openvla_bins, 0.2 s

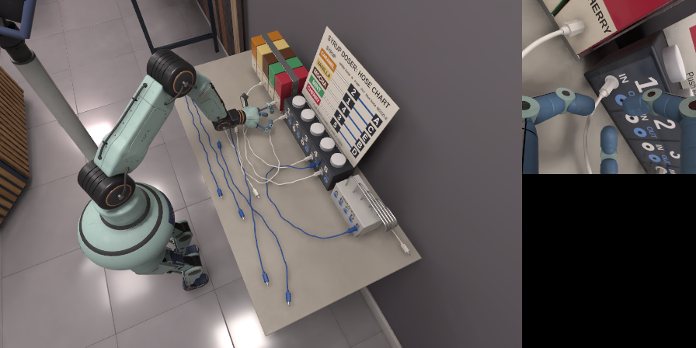R 43 -252 1295, 80 -15 59, 60 36 -72, 31, tips 0 -24 133, 20 12 132, -20 12 133. Base. Camera 1086, -1 -49 -87

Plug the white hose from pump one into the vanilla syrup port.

114 132 123 122 108 108 56 128 128 128 128 128 128 128 128 128 128 128 128
